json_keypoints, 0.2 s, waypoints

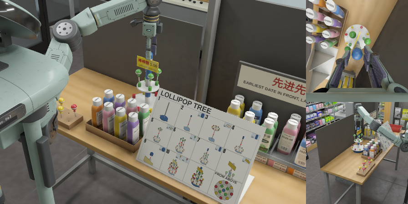R 795 -100 306, 0 0 -100, 95 31 0, 38. Base. Camera -383 -745 946, 74 39 -55, 49 -87 4
{"arm": {"points": [795.1, -99.5, 425.5, 767.5, -108.5, 305.6, 822.4, -90.6, 305.5]}, "base": [0.0, 0.0, 0.000]}

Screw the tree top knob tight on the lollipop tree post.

{"arm": {"points": [795.1, -99.5, 426.5, 768.3, -110.8, 306.6, 821.5, -88.3, 306.5]}, "base": [-0.1, 0.0, 0.000]}
